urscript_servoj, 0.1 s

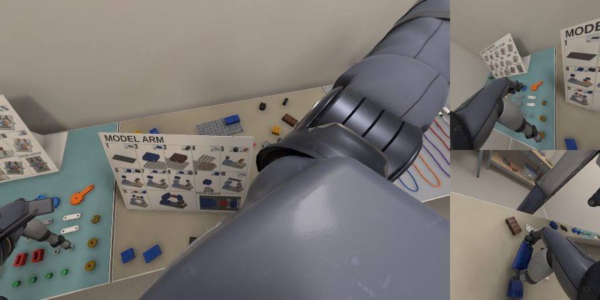R joints 5 105 -83 114 140 -35 -156, 71 -430 59, 0 0 -100, -39 92 0, 58, tips 15 10 124, 23 83 125, 6 83 125, -10 41 56, -22 41 51. L joints 17 25 -21 144 16 -115 36, 403 178 249, 0 0 -100, -100 0 0, 96, tips 15 12 123, 21 -106 124, 4 -106 125, -13 -107 122, -28 -104 102. Torso joints 835. Base. Head -46 62. Camera 94 -47 687, 33 -34 -88, -72 -69 0
servoj([0.0789, 1.8240, -1.4536, 1.9827, 2.4485, -0.6065, -2.7258]) # right
rq_move(101) # right
set_thumb([0.015, 0.010, 0.124]) # right
set_index([0.023, 0.083, 0.125]) # right
set_middle([0.006, 0.083, 0.125]) # right
set_ring([-0.010, 0.041, 0.056]) # right
set_little([-0.022, 0.041, 0.051]) # right
servoj([0.3018, 0.4438, -0.3716, 2.5112, 0.2834, -1.9998, 0.6356]) # left
rq_move(0) # left
set_thumb([0.015, 0.012, 0.123]) # left
set_index([0.021, -0.106, 0.124]) # left
set_middle([0.004, -0.106, 0.125]) # left
set_ring([-0.013, -0.107, 0.122]) # left
set_little([-0.028, -0.104, 0.102]) # left
set_torso([0.835])
set_base([0.000, 0.000, 0.0000])
set_head([-0.8106, 1.0791])

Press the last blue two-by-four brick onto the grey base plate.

servoj([0.1135, 1.8297, -1.3574, 1.9794, 2.4672, -0.6621, -2.5690]) # right
rq_move(141) # right
set_thumb([0.016, 0.036, 0.120]) # right
set_index([0.023, 0.070, 0.124]) # right
set_middle([0.006, 0.070, 0.122]) # right
set_ring([-0.010, 0.043, 0.055]) # right
set_little([-0.021, 0.041, 0.051]) # right
servoj([0.3040, 0.4423, -0.3740, 2.5101, 0.2822, -2.0014, 0.6361]) # left
set_base([0.000, 0.000, 0.0004])
